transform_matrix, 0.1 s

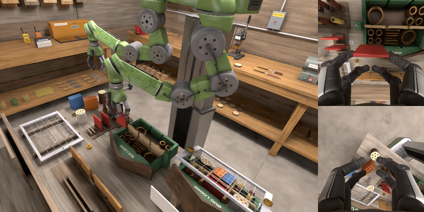R 306 -531 1062, -1 0 -100, -78 63 1, 25, tips 18 -21 146, 18 21 147, -18 21 147, -18 -20 147. L 353 -28 1031, 1 -1 -100, -26 97 -2, 74, tips 18 45 146, 18 -45 147, -18 -11 141, -18 10 141. Base. Camera 576 656 1581, -46 -68 -57, -85 52 7
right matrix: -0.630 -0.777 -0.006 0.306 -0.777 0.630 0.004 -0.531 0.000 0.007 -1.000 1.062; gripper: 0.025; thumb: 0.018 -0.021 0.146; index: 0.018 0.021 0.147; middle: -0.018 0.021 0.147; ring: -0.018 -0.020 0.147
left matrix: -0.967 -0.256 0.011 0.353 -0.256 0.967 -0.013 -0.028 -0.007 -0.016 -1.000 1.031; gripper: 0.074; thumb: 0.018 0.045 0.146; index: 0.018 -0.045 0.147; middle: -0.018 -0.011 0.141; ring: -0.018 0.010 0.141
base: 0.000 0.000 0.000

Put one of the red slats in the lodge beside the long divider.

right matrix: -0.630 -0.777 -0.005 0.306 -0.777 0.630 0.002 -0.531 0.001 0.005 -1.000 1.063; ring: -0.018 -0.021 0.147
left matrix: -0.966 -0.257 0.000 0.317 -0.257 0.966 -0.004 0.016 0.001 -0.004 -1.000 1.030; gripper: 0.059; thumb: 0.018 0.021 0.142; index: 0.018 -0.011 0.141; middle: -0.018 -0.010 0.141; ring: -0.018 0.009 0.141
